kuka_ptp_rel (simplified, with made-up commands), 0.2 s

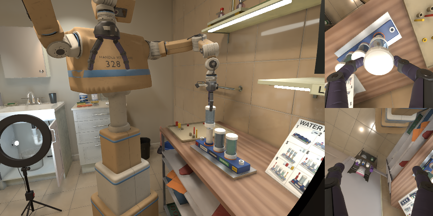R joints 134 27 -95 120 -83 42 94, 293 -186 1301, 0 0 -100, 0 100 0, 126, tips 0 -74 146, 0 74 147. L joints 103 41 -119 94 -69 8 86, 412 341 1070, 1 0 -100, -56 83 0, 48, tips 0 32 145, 0 -32 146. Torso joints 687. Base. Camera 894 -524 1286, -69 69 -22, 71 70 -2

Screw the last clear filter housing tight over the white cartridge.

R: PTP_REL {A1 -0.02, A2 -0.03, A3 -0.04, A4 -0.07, A5 -0.01, A6 -0.02, A7 -0.06}
L: PTP_REL {A1 -0.25, A2 -0.03, A3 -0.04, A4 -0.27, A5 0.16, A6 -0.09, A7 -0.20}
L: GRIP(33.3)
